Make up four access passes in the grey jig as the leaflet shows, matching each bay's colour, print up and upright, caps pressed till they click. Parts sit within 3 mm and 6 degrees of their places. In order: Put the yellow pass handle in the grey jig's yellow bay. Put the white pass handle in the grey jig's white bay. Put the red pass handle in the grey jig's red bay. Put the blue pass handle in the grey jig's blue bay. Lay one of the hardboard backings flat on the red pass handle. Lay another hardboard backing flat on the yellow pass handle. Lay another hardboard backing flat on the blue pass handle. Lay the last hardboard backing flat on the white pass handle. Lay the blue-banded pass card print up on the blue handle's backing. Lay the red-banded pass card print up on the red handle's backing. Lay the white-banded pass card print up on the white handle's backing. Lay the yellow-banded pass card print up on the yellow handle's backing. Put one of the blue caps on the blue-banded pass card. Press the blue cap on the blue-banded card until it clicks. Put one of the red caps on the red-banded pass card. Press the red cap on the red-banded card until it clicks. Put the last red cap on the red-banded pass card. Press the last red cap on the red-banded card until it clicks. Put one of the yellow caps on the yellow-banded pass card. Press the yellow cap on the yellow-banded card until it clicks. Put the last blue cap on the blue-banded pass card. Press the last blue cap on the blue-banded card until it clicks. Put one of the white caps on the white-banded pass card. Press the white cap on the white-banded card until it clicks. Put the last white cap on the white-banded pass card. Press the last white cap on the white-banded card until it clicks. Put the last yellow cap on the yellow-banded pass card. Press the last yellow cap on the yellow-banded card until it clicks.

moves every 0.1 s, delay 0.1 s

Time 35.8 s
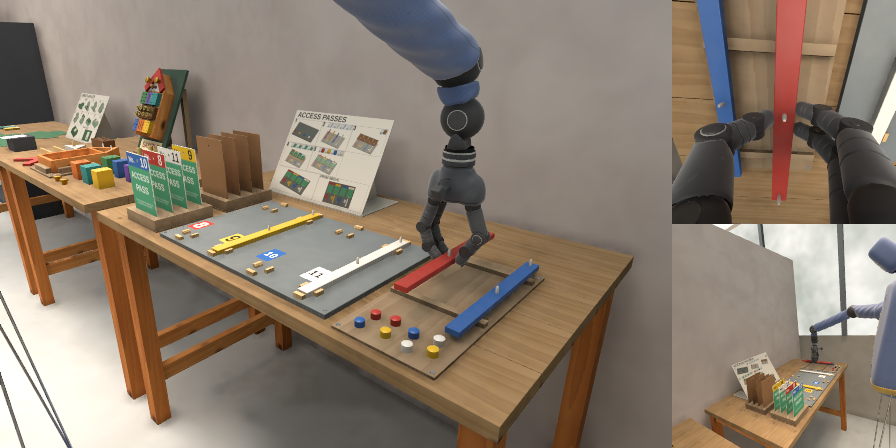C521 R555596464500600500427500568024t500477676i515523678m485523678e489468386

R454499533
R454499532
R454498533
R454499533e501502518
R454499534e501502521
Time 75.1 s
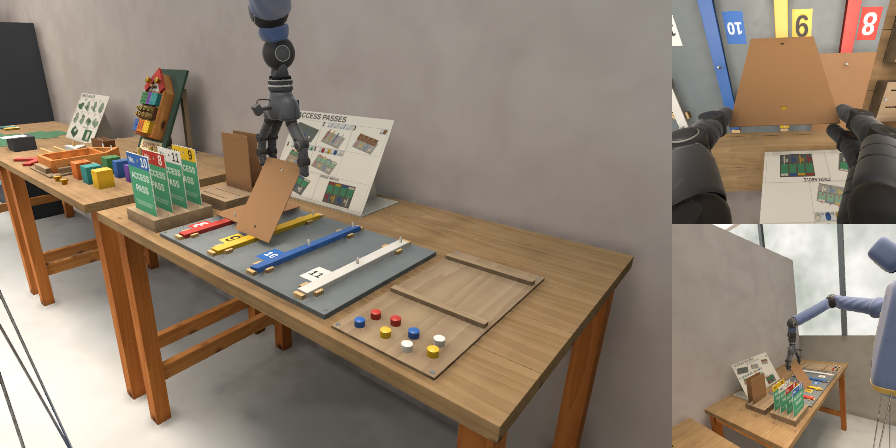C521 R468569544500600502433499574131t500421677i515577678m485572679e480440441

R523534526499501500500e494527532
R521535523e495529527
R517535519500500499500e495530524
R514534516e494528523
R511531513500500500500e493525522
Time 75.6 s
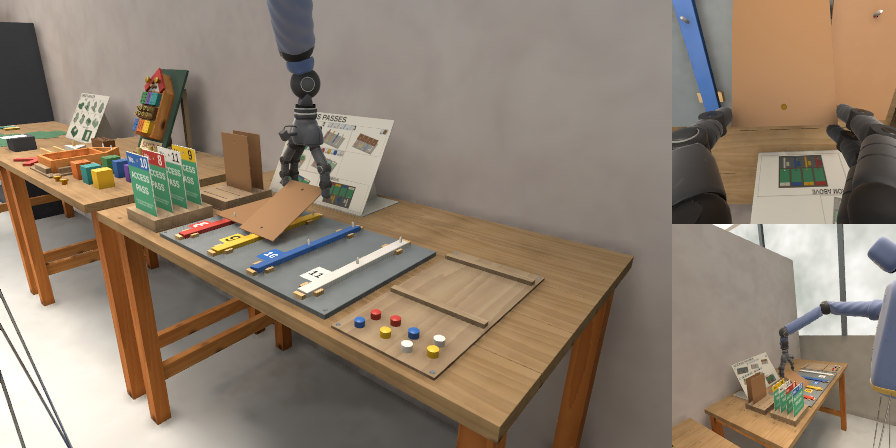C521 R480588557498600499434500575131t500421677i515577678m485572679e476454457

R509526512499500501500
R507520510
R505515508499500500500
R505511506499500501500
R504508505
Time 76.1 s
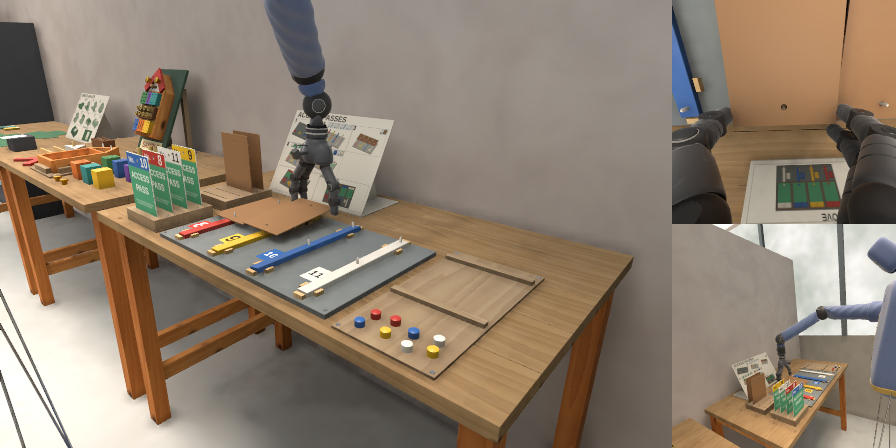C521 R485601562496600497433500575131t500421677i515577678m485572679e472464468

R502504503
hold
hold
R498498500
hold
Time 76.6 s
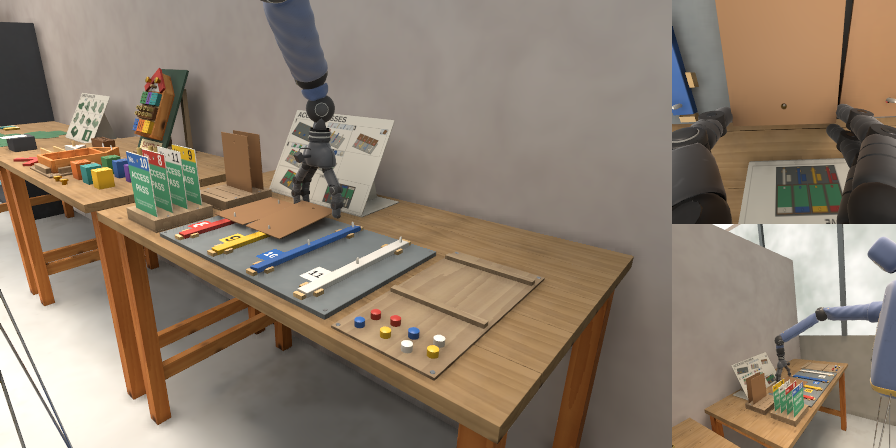C521 R486603563495600497434500575131t500421677i515577678m485572679e471466470

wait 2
R499500500
R499502500t500503500i500495501
Rt500501500i500498500
Rt500499500i500501500m500501500
R498498500t500498500i500502500m500503500
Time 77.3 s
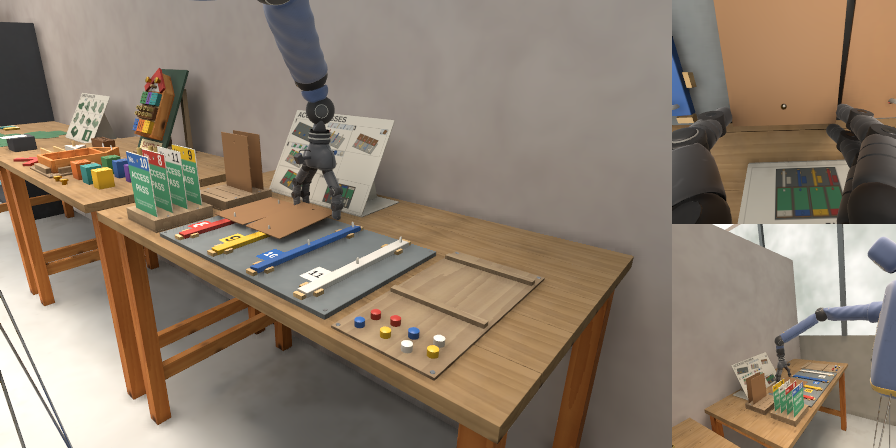C521 R486604563496600497433500575132t500421677i515577678m485572679e471467470

Rt500497500i500504500m500504500
Rt500496500i500505500m500506500
Rm500507499
hold
Ri500500501m500504500
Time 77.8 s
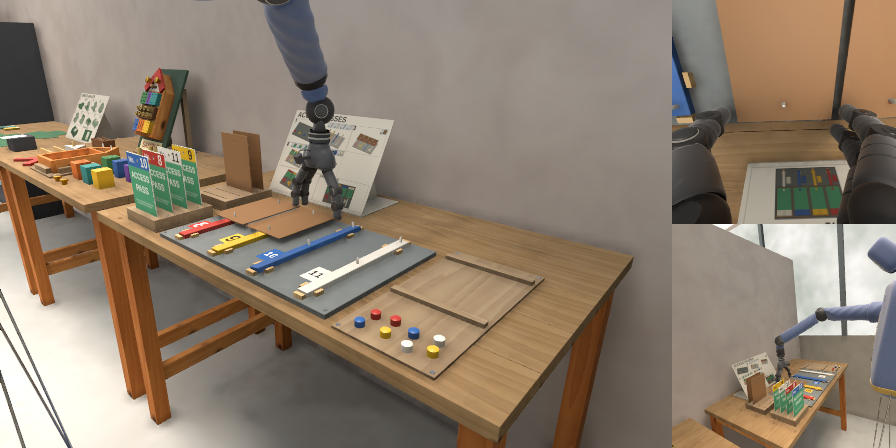C521 R486604563496600497434500575142t500416677i515583677m485578679e471467470

Rm500502500
hold
hold
Rt500501500
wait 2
R499491500
R498482500t500496500i500503500m500504500
R496470502500500499500
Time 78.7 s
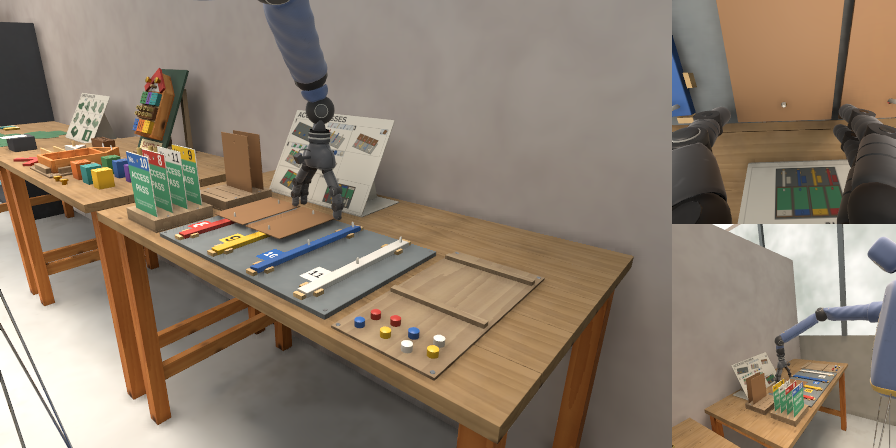C521 R486603563496600497434500575144t500416677i515583678m485582678e471467470

R492462503502500498500e500478497
R485458506505500496500e503473489
R477457509507500493500
R472457512509500491500
R471455514510500491500
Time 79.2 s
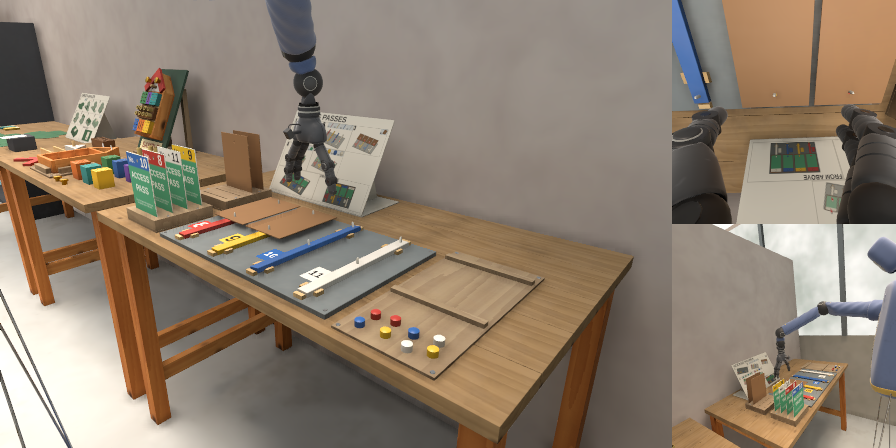C521 R480584566502600503433499575151t500412677i515586678m485586678e473453464

R471456513510500491500e500476490
R470457513509500491500e497474494
R469458515509500492500e495476498
R466462518509500492500e492480505
R463471523507500494500e488485515
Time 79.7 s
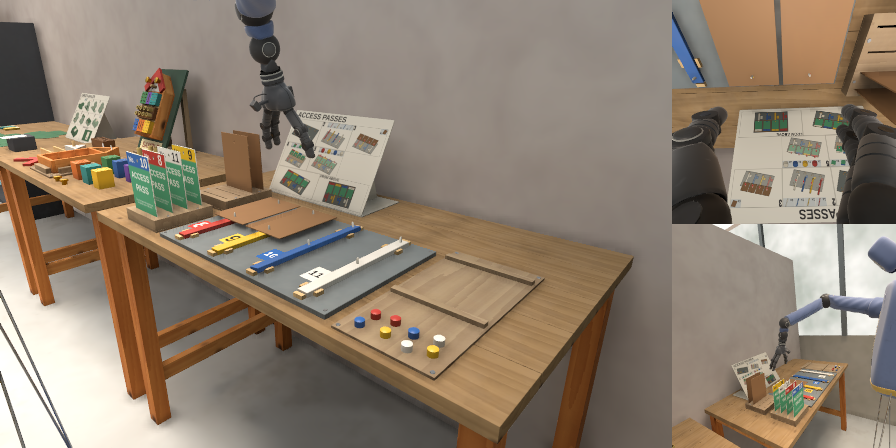C521 R464558575521595523433497574152t500412677i515586678m485586678e471435459

R460480528505500496500
R458490531
R458496533501500499500e478502539
R458499535e475502541
R458500534
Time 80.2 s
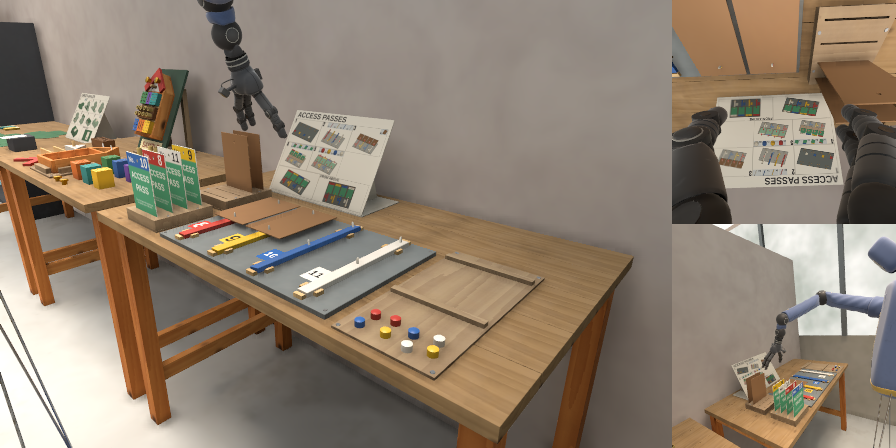C521 R445552589526592529433495574151t500412677i515586678m485586678e463433472

R458501533
R459501532e473509538
R463500531e472505535
R468500527
R476500520
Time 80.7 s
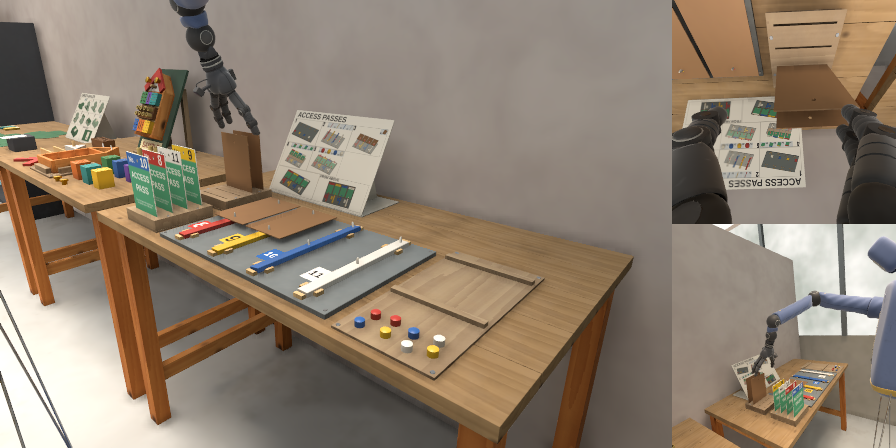C521 R424552607526592529433496574151t500412677i515586678m485586678e448435493

R484500513
R492499506
hold
hold
hold
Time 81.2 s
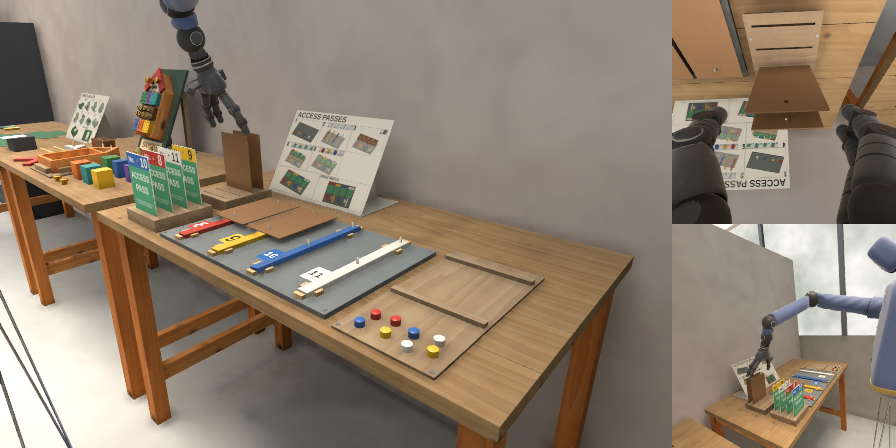C521 R417553613526592529433496574151t500412677i515586678m485586678e442436499

hold
R500505503
R502511506501500499500
R503516508
R503517508501499499500
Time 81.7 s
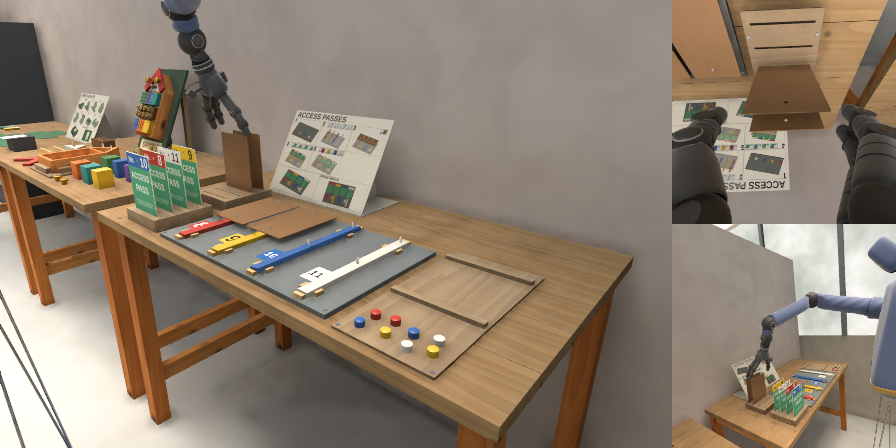C521 R417555614526592529433495574151t500412677i515586678m485586678e442438500

R503515508e497513507
R502511506501500499500e497509505
R500505503
hold
hold
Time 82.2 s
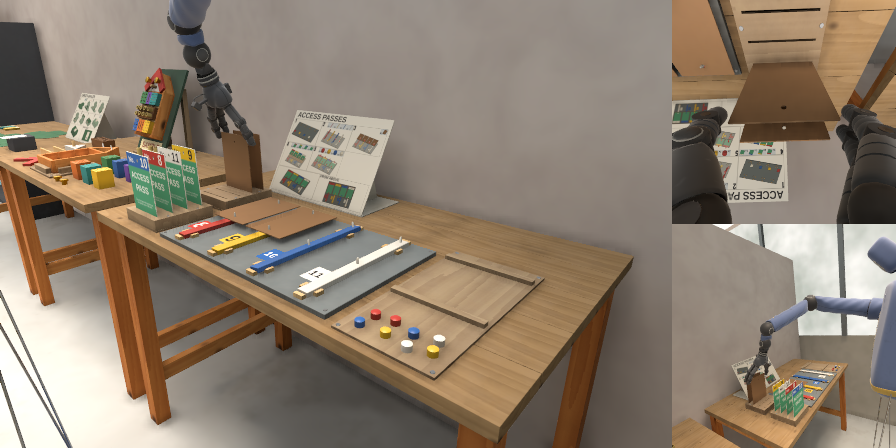C521 R419563618527591530433495574151t500412677i515586678m485586678e441443503

Rt500505500i500496500m500496500
Rt500513500i500488500m500488500
Ri500488500
Rt500509500i500489500m500489500
Rt500496501i500500501m500503500
Rt500498502i500498502m500503501
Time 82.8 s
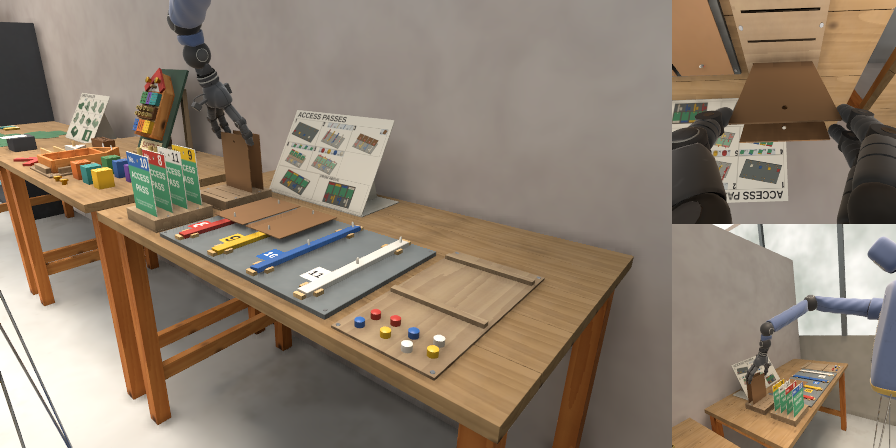C521 R419563618527591531433495574132t500422676i515578677m485574678e441443503

hold
Rt500505500i500495500m500496500
Rt500505500i500495500
hold
Ri500495501
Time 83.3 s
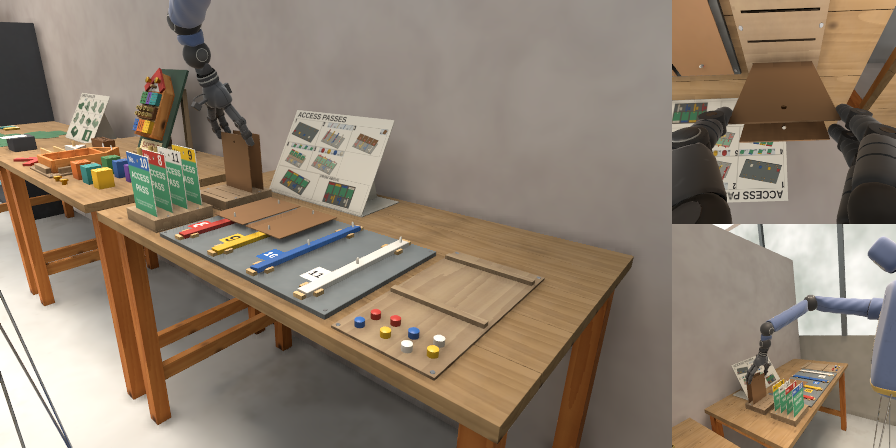C521 R419563618527591531433495574132t500421677i515577678m485574679e441443503

R499498500i500494501
R499492500
R498486500t500504500m500499500
R498478499
R499475499
R499477500
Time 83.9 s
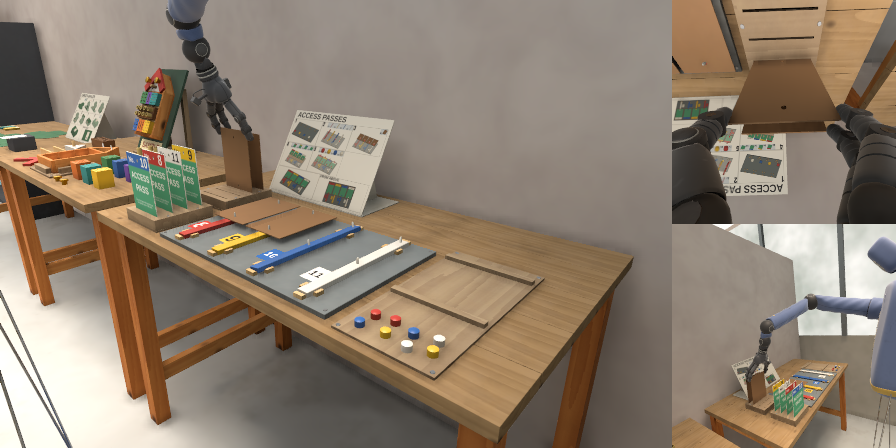C521 R419558618527591531433495574131t500421677i515577678m485572679e441440502

R498483500e498492499
R499491500e499497500
Re499500501
hold
R498499500
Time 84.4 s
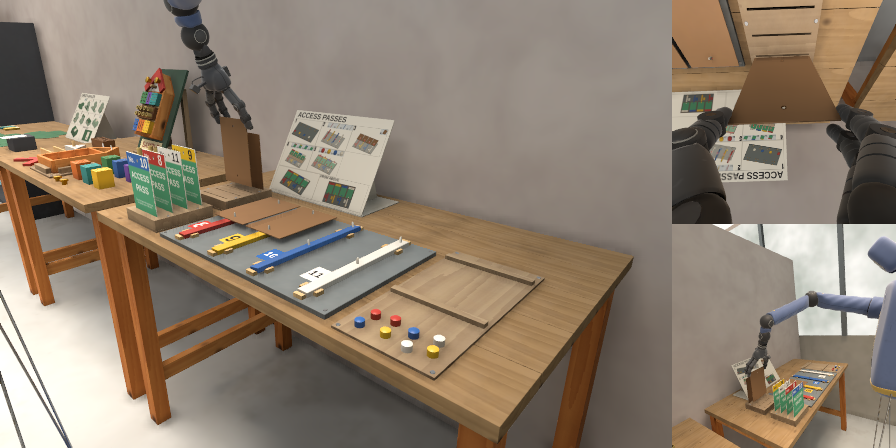C521 R420551618527591531433495574131t500421676i515577678m485572679e441436500

hold
hold
hold
R503499492
R507499483
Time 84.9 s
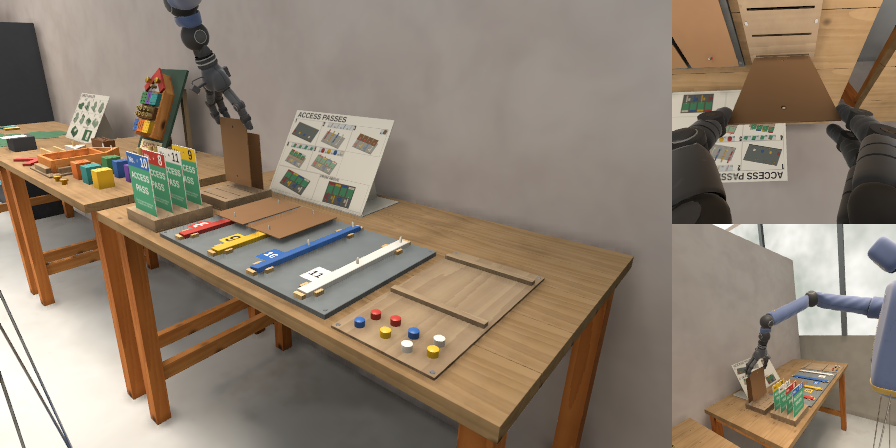C521 R419551618527591531433495574131t500421676i515577678m485572679e440435500

R514498472
R518498462499500501500e526496471
R523499454e529495465
R524499451499500501500e530496461
R522500450498500501500e530498459
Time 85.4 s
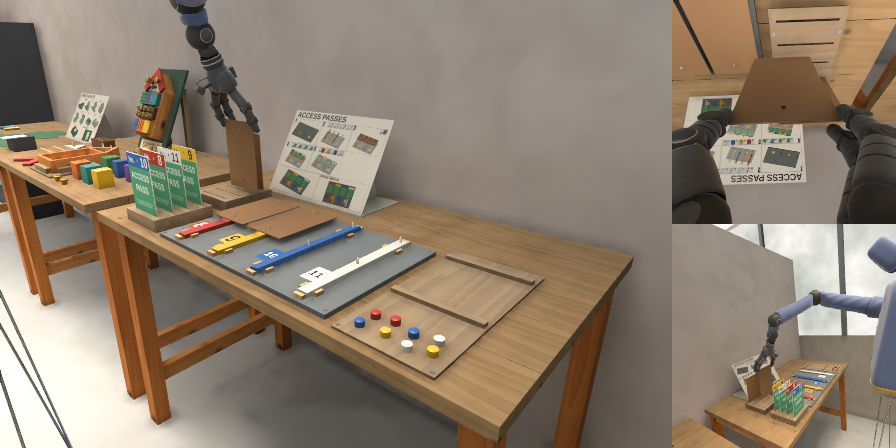C521 R428551602527591530433495574131t500421676i515577678m485572679e452433487

R520499449e528498458
R518499448498500501500e526498457
R517499447e525498454
R516499447498501502500e523499454
R515500446497501502500e521500454
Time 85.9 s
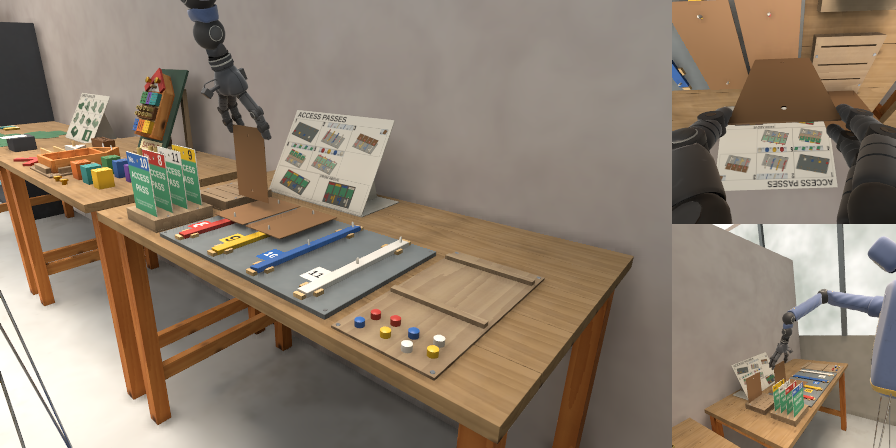C521 R440551574525592529433495574131t500421676i515577678m485572679e467430463

R515500447497500502500e519501453
R514499447e518501450
R514499447498500501500e516501449
R515499446497500501500e515503447
R515500446497500502500e513505446
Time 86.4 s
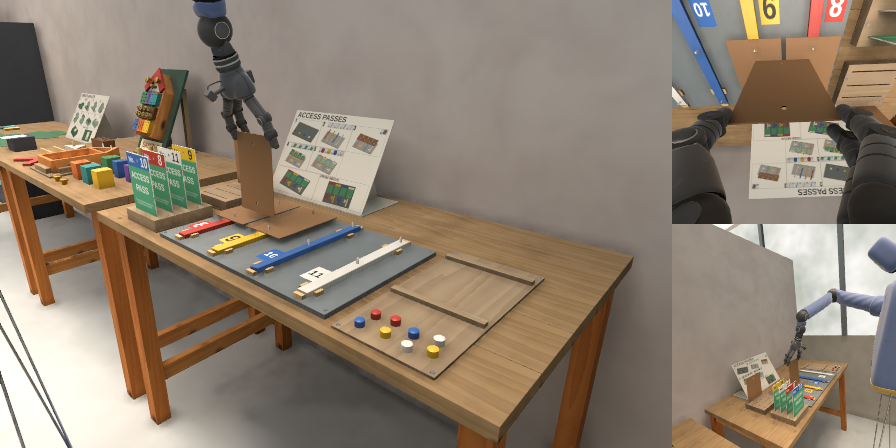C521 R449551545523594527433495574131t500421676i515577678m485572679e478429436

R515499447e510505445
R514499447498501501500e508505444
R514499447497501501500e507508442
R515499447497500502500e504509440
R515499448e501510438
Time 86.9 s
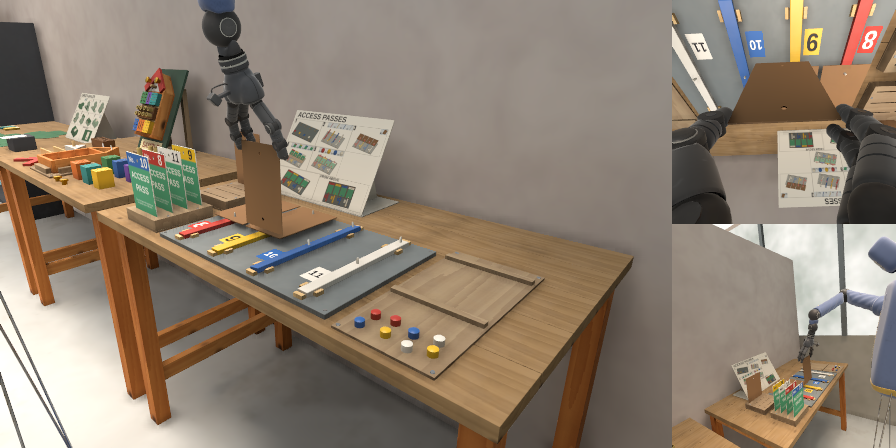C521 R458552512520595523433496574131t500421676i515577678m485572679e483432399

R513499451498500501500e499511442
R512500458497500502500e498512451
R513505472496501503500e498509471
R515510488494501505500
R519513506492500506500
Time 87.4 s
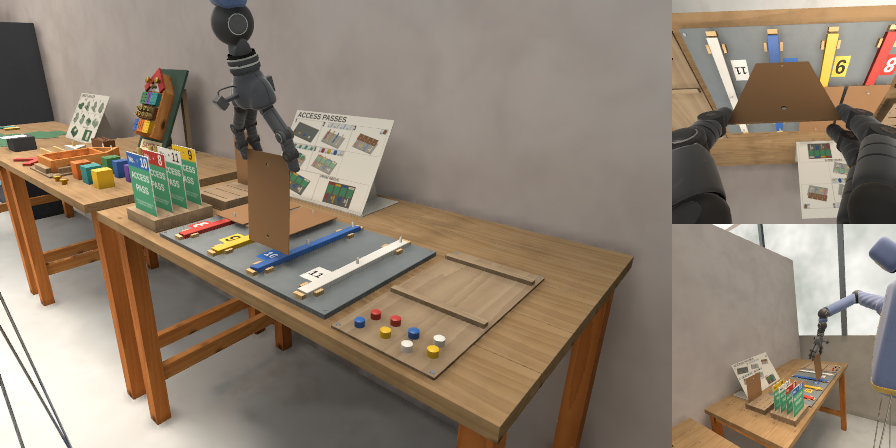C521 R466553491517596520433496574131t500421676i515577678m485572679e483436379

R524513519492500506500
R529511529493501505500e506504537
R532509533495501504500e504502540
R532509535496500503500e503503542
R531512534497500503500e502507542
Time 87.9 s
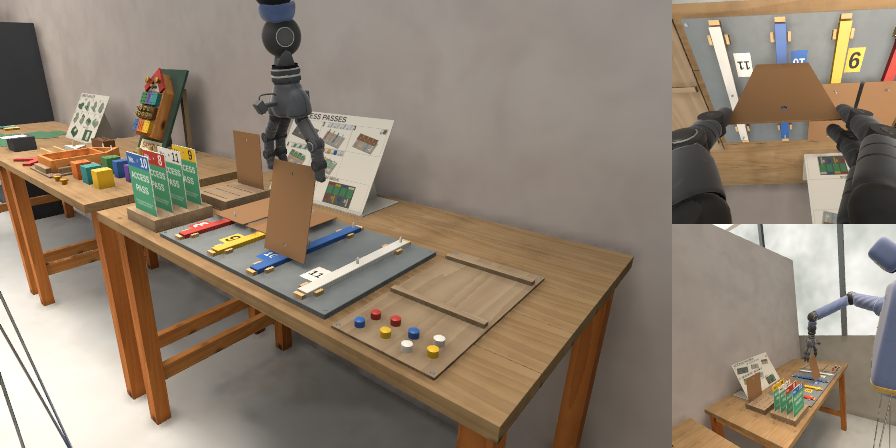C521 R480561502506600508434498575131t500421676i515577678m485572679e485437395

R531515534498500502500e502512542
R530520532498500501500e501515543
R528525531498500501500e500517543
R526529529498500501500e499521543
R524533526e499525539
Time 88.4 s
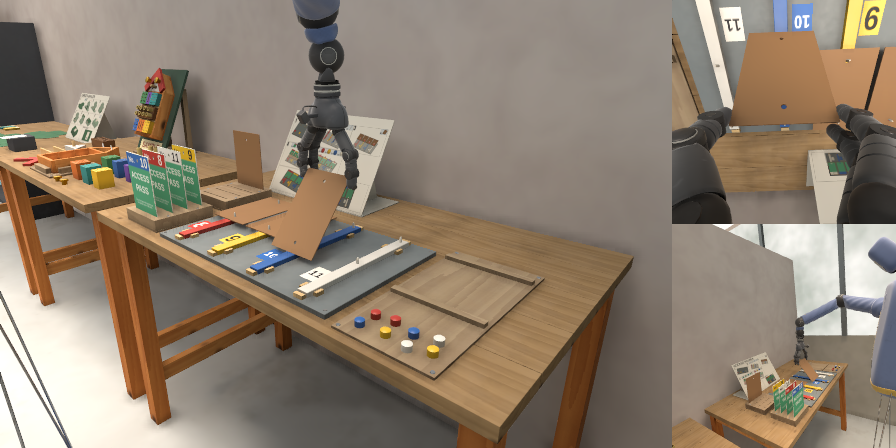C521 R497571519500600502434499575131t500421676i515577678m485572679e485443418

R521535523500500500500e499529534
R517535519e498528531
R514534516500500499500
R512531513499500499500
R510527511499500500500
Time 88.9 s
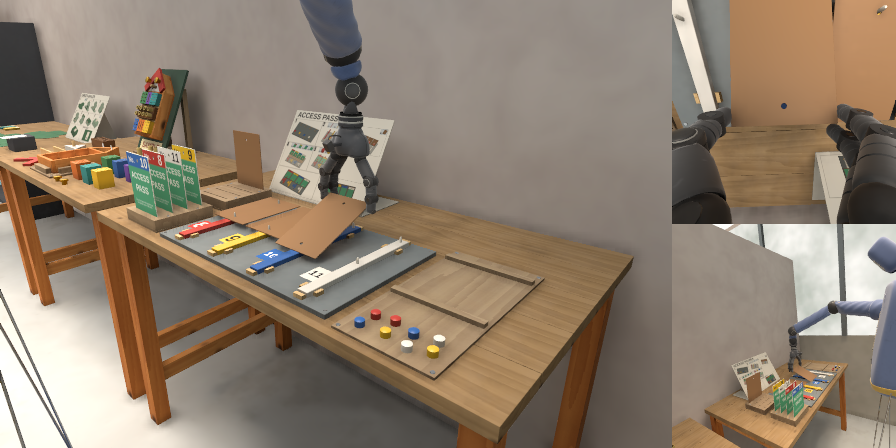C521 R508590532498600500434499575131t500421676i515577678m485572679e484455437

R507520510499500501500
R506514508
R505510506499500500500
R504508505499500500500
R502504504499500500500e498514510
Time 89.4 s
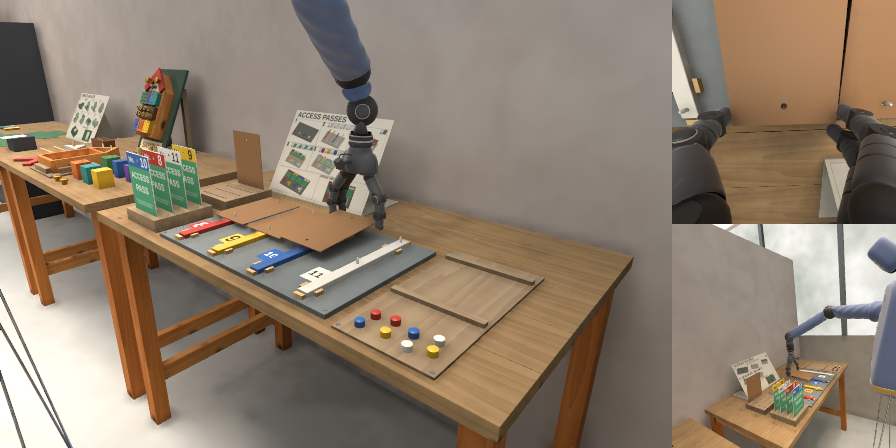C521 R513601537495600497434499575131t500421676i515577678m485572679e481465448

R499501501e499512505
Re499506504
hold
hold
hold
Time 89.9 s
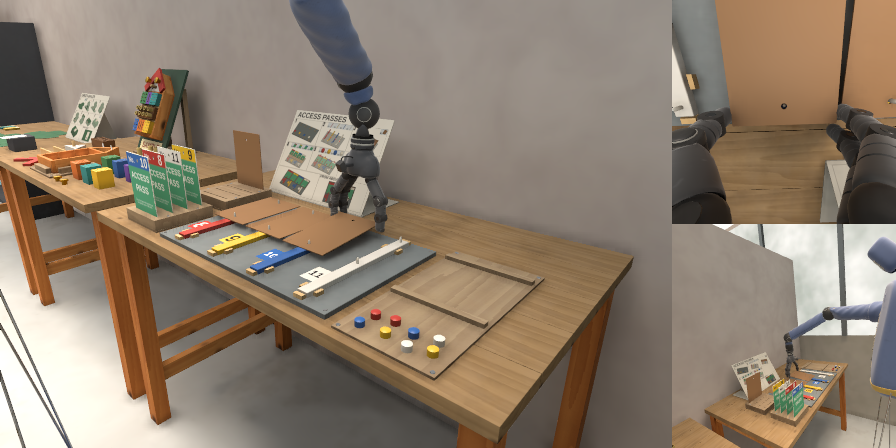C521 R514603537495600496434500575131t500421676i515577678m485572679e481467450

R499500500
R499501500i500496500
Rt500501500i500499500
R498499500t500499500i500501500m500501500
Rt500497500i500502501m500503500
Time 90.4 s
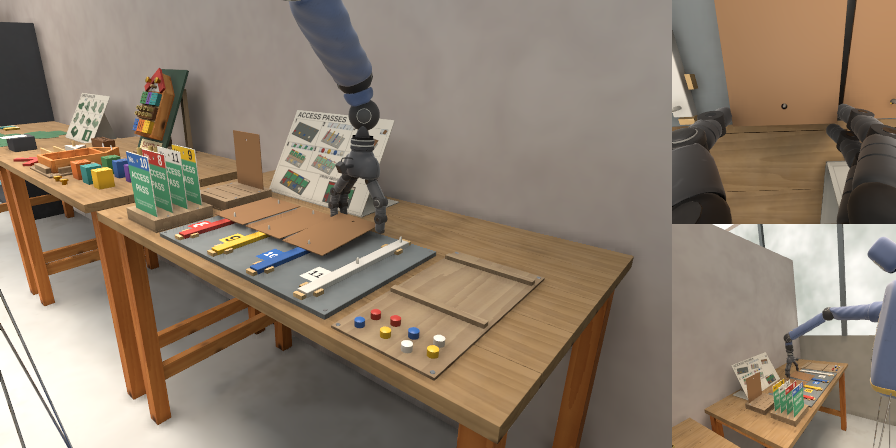C521 R514604538495600496434500575132t500421676i515578677m485572679e480468450

Rt500496500i500503500m500504500
R499498500t500495500i500505500m500508500
Rt500497500i500503500m500507500
Rm500506499
hold
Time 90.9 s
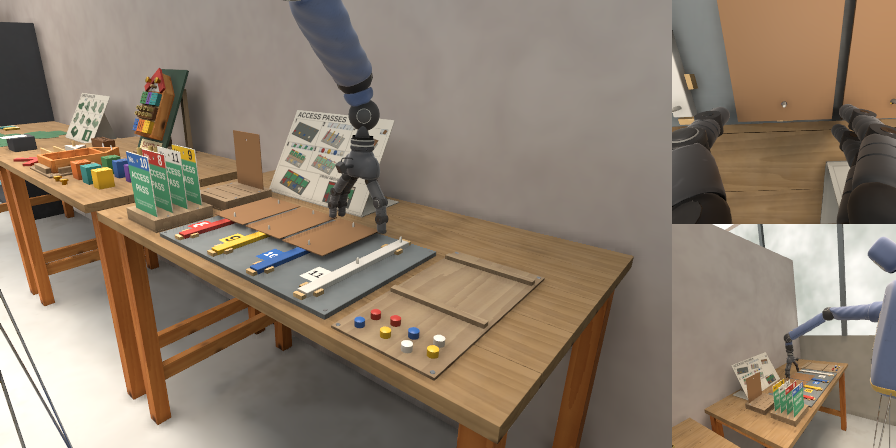C521 R514604538495600496434500575144t500415676i515583678m485581679e480468450

hold
Rt500501500
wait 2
R499490500
R498480500t500496500i500503500m500504500
R495470503501500499500
R490466507502500498500
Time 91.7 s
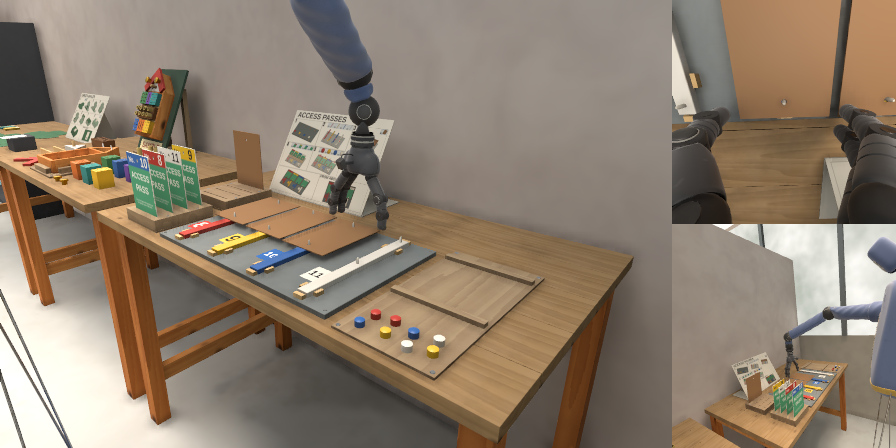C521 R514600538495600496434500575146t500415676i515584678m485583678e481465449

R481465516503500497500e499482498
R472468524505500496500e498483501
R467470530506500495500e497484503
R465470531506500494500
R464469532507500493500
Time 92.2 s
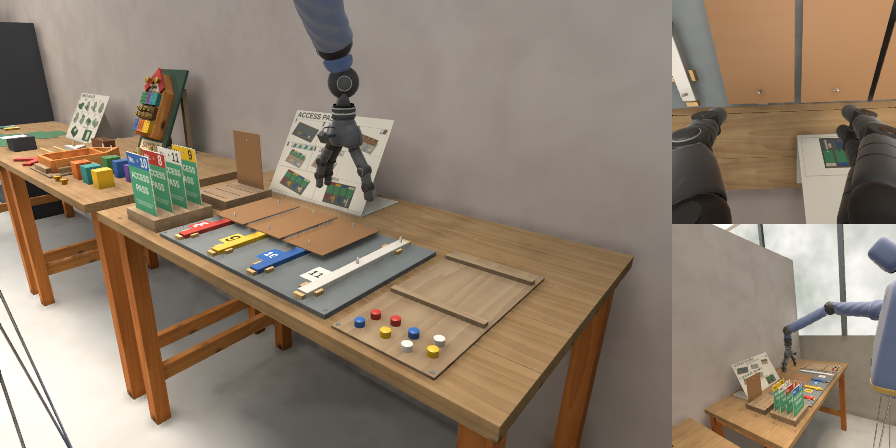C521 R503583547502600504434499575152t500412676i515586678m485586678e481454446

R464470531507500494500
R465469531507500494500e495488508
R465470531507500494500e493486512
R464470532507500494500e492486514
R464470532507500494500e491487516
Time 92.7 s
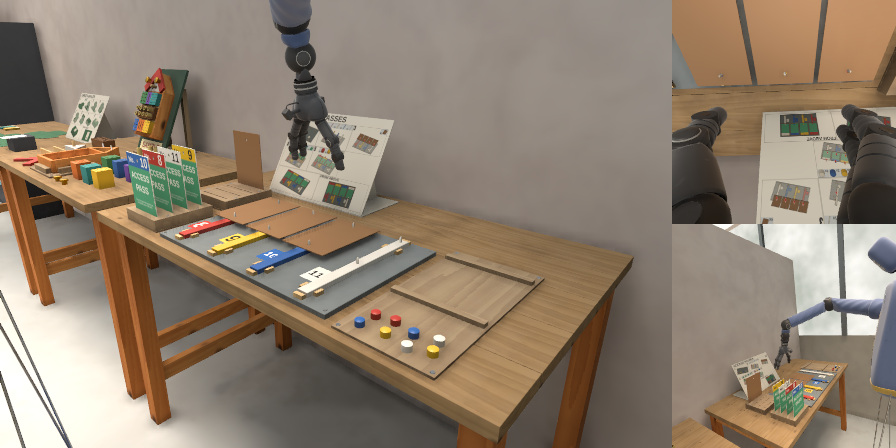C521 R485567564514598516434497575152t500412676i515586678m485586678e478446449

R464471532506499494500e489487519
R463474532506499494500e487490524
R462478534505500495500e485493528
R461485536504500497500e483497533
R460491538e480500538
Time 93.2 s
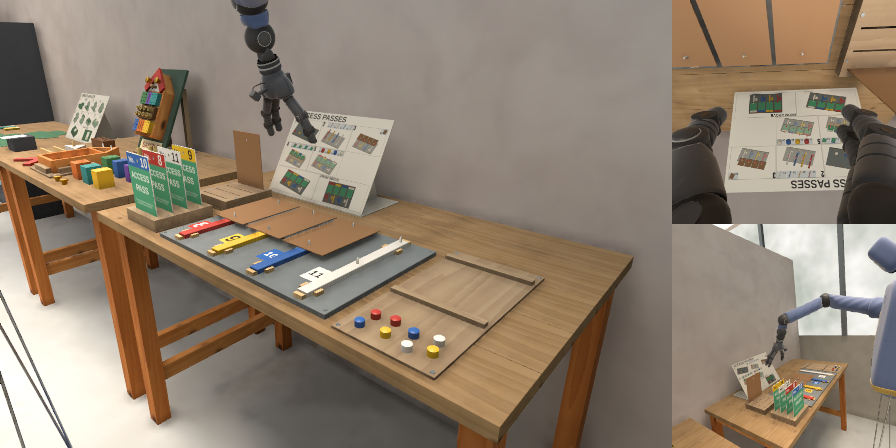C521 R466553582525593527433496574152t500412676i515586678m485586678e471438461

R459496538501500499500e478504540
R458500537e476507541
R458501537e474507541
R459500537e472506540
R460500537e471507538
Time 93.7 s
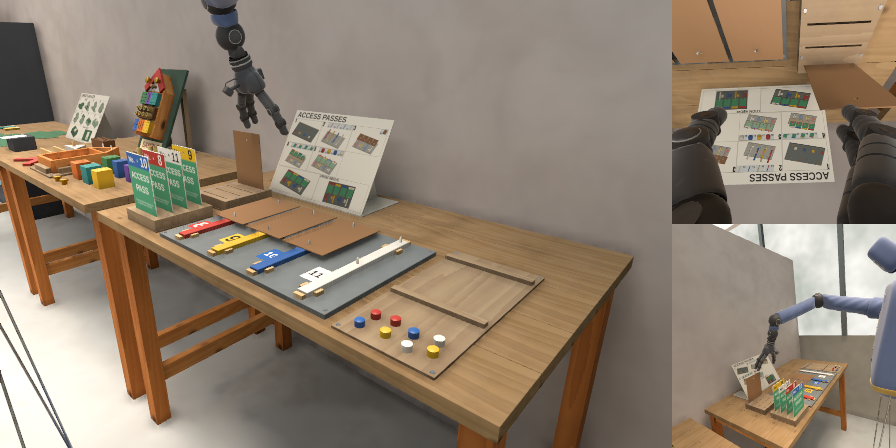C521 R445552603526592528433496574152t500412676i515586678m485586678e458438482

R462500534e471508536
R467500530e473507531
R475500522
R483500514
R491499507
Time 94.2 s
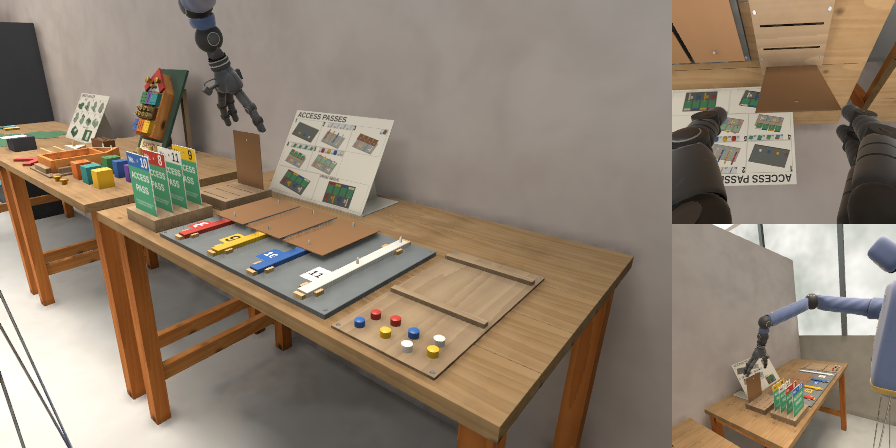C521 R427553619526592528434496575152t500412676i515586678m485586678e443440500

hold
hold
hold
hold
R500504503
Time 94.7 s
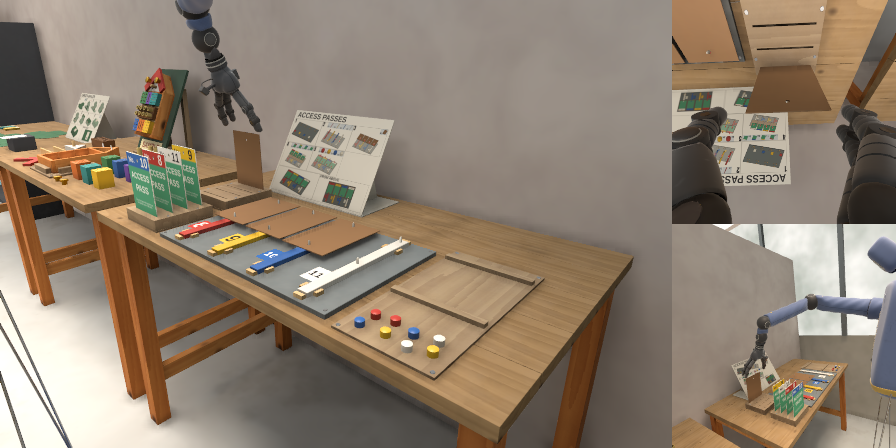C521 R425553621526592529433496574152t500412676i515586678m485586678e441441501

R501510506501499499500
R502515508
R503516509501500499500
R503514508
R501510506502500499500
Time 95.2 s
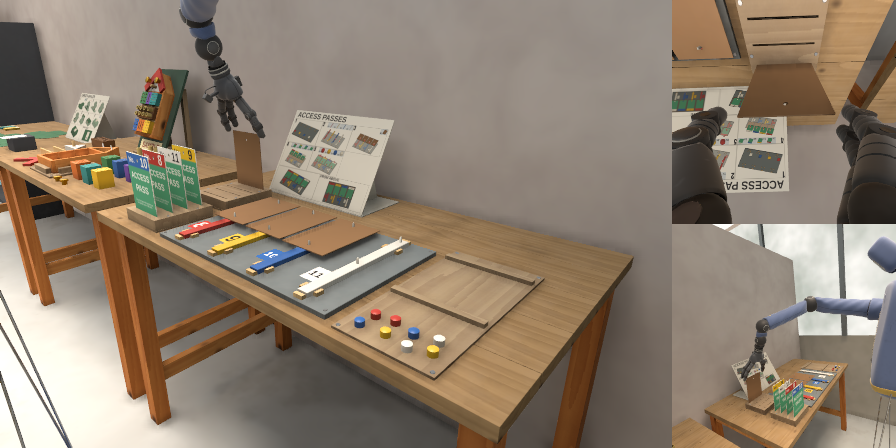C521 R427559625527592530433496574152t500412676i515586678m485586678e441446504

R500504503
hold
R499499500500500500500
hold
Rt500511500i500491500m500491500
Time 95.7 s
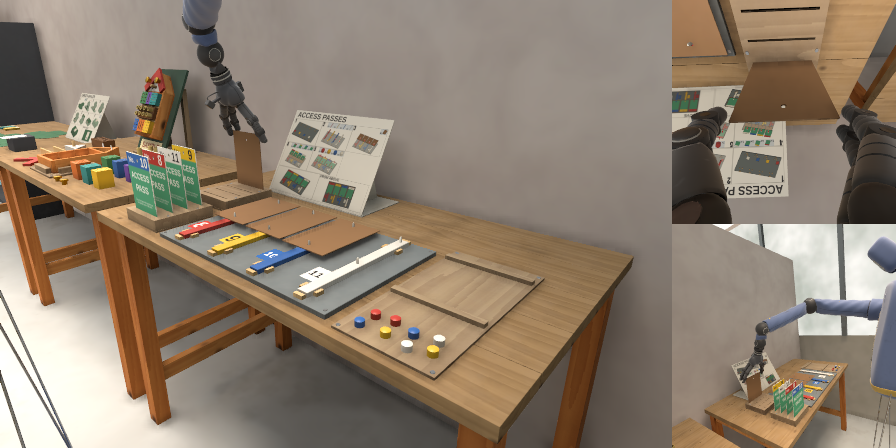C521 R427562626527591531433495574152t500412676i515586678m485586678e440448504

Rt500514500i500487500m500487500
Rt500512500i500488500m500488500
Rt500501501i500501500m500501500
Rt500498502i500498502m500502501
Rt500499502i500497502
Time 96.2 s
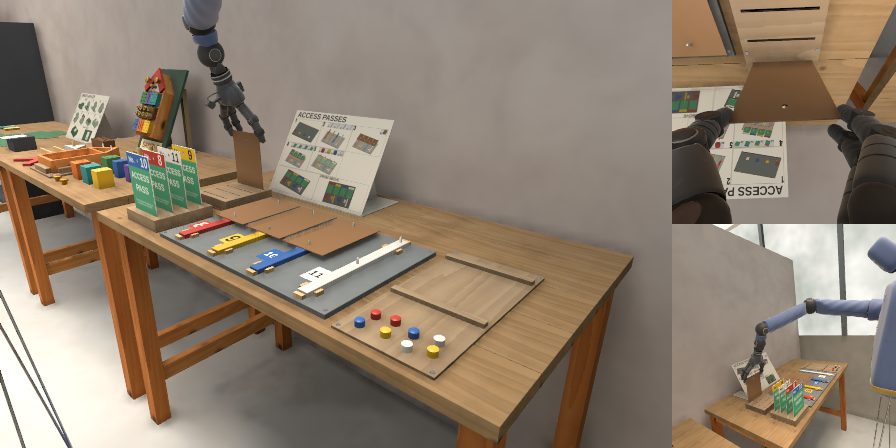C521 R427562627527591531433495574132t500422676i515579677m485574678e440448504

Rt500503501i500494501m500497501
Rm500497500
Ri500496500
hold
Rt500504500i500495501m500499500
R499495500
R498489500m500499500
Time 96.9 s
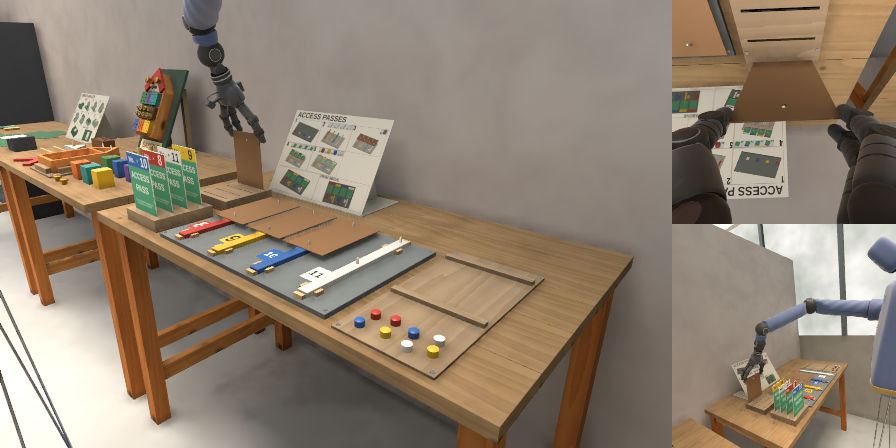C521 R427562626527591531433495574132t500421677i515578678m485574679e440448504

R498481500e498490499
R499475499e497486499
R499475500
R498481500
R498488500
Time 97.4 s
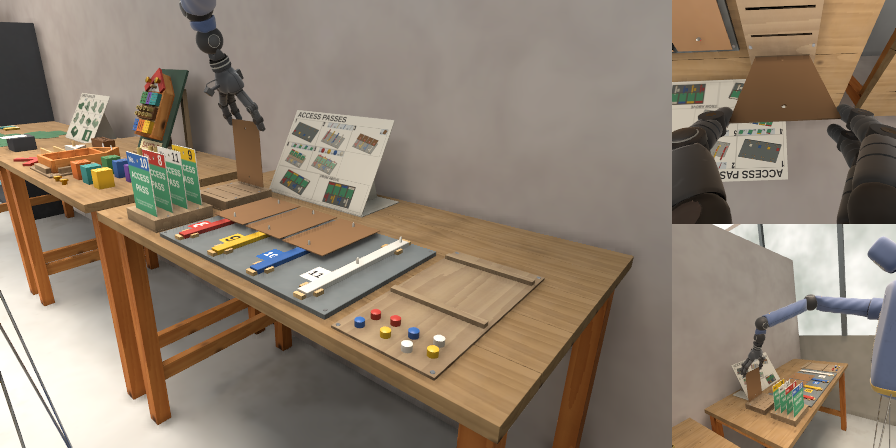C521 R427552626527591531433495574132t500421677i515578678m485573679e440442503

R498494500
hold
hold
hold
hold
R503499492
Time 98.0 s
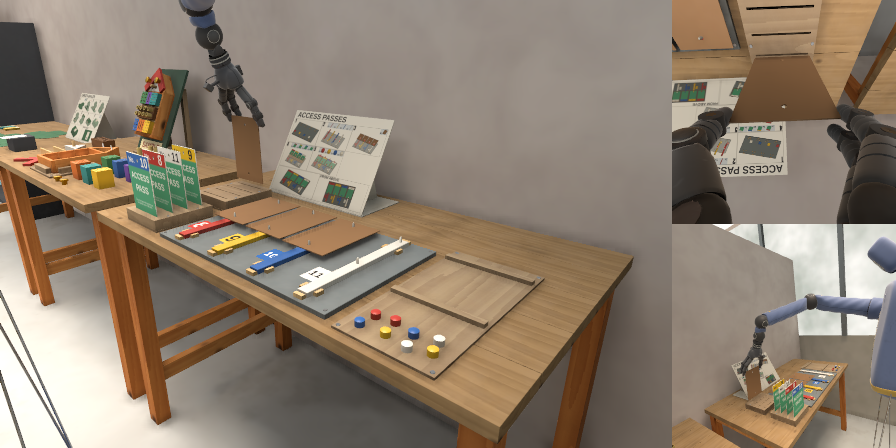C521 R427550626527591531433495574132t500421677i515578678m485573679e440441503

R508499483
R514499471499500501500
R519499461e527496471
R523499453e531494464
R524499450499500501500e532495460
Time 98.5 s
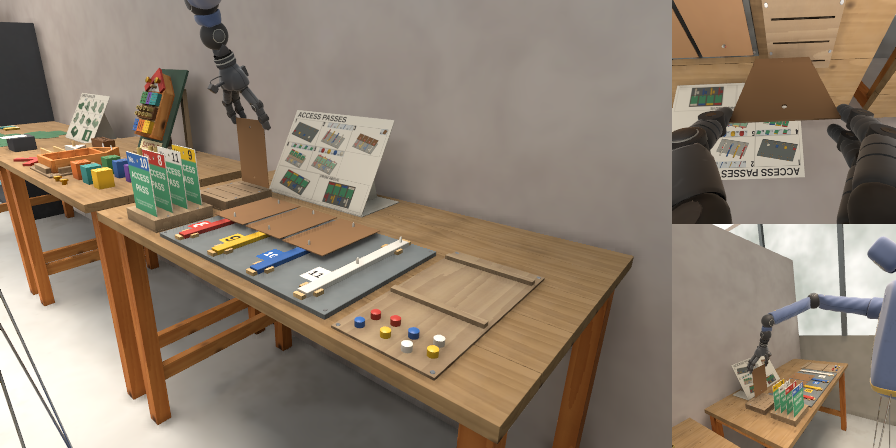C521 R435550613527591531433495574132t500422677i515578678m485573679e449439493

R524499449498500501500e530497459
R522499449e528497458
R520500449498500501500e527499457
R520499448e526500455
R519499447498501501500e524500454
